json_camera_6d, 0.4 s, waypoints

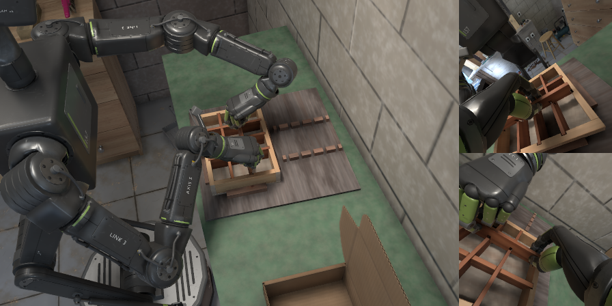R 54 21 1172, 23 49 84, 95 -30 -8, 2, tips 15 37 124, 23 54 125, 6 53 125, -10 42 56, -22 41 51. L 26 -89 1258, -4 61 80, 98 -13 15, 2, tips 14 -36 124, 23 -53 125, 5 -54 125, -10 -42 56, -22 -42 51. Base. Camera 1021, -10 -62 -78
{"right": {"position": [0.054, 0.021, 1.172], "rotation": [-0.216, -0.815, 0.538, 0.949, -0.304, -0.080], "gripper": 0.002, "thumb": [0.015, 0.037, 0.124], "index": [0.023, 0.054, 0.125], "middle": [0.006, 0.053, 0.125], "ring": [-0.010, 0.042, 0.056], "little": [-0.022, 0.041, 0.051]}, "left": {"position": [0.026, -0.089, 1.258], "rotation": [-0.190, -0.786, 0.588, 0.981, -0.127, 0.147], "gripper": 0.002, "thumb": [0.014, -0.036, 0.124], "index": [0.023, -0.053, 0.125], "middle": [0.005, -0.054, 0.125], "ring": [-0.010, -0.042, 0.056], "little": [-0.022, -0.042, 0.051]}, "base": [0.000, 0.000, 0.000]}

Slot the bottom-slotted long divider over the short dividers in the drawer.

{"right": {"position": [0.055, 0.024, 1.175], "rotation": [-0.215, -0.815, 0.539, 0.950, -0.302, -0.078], "gripper": 0.000, "thumb": [0.017, 0.059, 0.115], "index": [0.021, 0.042, 0.121], "middle": [0.006, 0.042, 0.119], "ring": [-0.010, 0.042, 0.056], "little": [-0.021, 0.041, 0.052]}, "left": {"position": [0.026, -0.086, 1.262], "rotation": [-0.189, -0.786, 0.589, 0.981, -0.126, 0.146], "gripper": 0.000, "thumb": [0.016, -0.059, 0.115], "index": [0.020, -0.040, 0.120], "middle": [0.005, -0.044, 0.119], "ring": [-0.010, -0.042, 0.057], "little": [-0.021, -0.041, 0.051]}, "base": [0.000, 0.000, 0.000]}
